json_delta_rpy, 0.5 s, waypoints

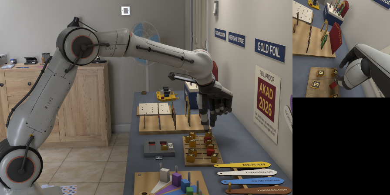R 752 170 868, 3 2 -100, 80 60 4, 17, tips 22 39 176, 22 93 178, 9 62 105, -14 57 93, -30 55 84. Base. Camera 86 -990 1298, 33 92 -23, 94 -34 -3

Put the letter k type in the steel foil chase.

{"arm": {"position": {"x": 2.6, "y": 0.8, "z": -7.5}, "rotation": {"roll": 0.6, "pitch": -0.7, "yaw": 0.2}, "grip": 0.14, "thumb": {"thumb_x": 0.0, "thumb_y": -1.0, "thumb_z": 0.0}, "index": {"index_x": -0.6, "index_y": 1.7, "index_z": 0.6}, "middle": {"middle_x": 0.2, "middle_y": 0.1, "middle_z": 0.8}, "ring": {"ring_x": 0.0, "ring_y": 0.0, "ring_z": 0.7}, "little": {"little_x": 0.2, "little_y": 0.3, "little_z": 0.8}}}
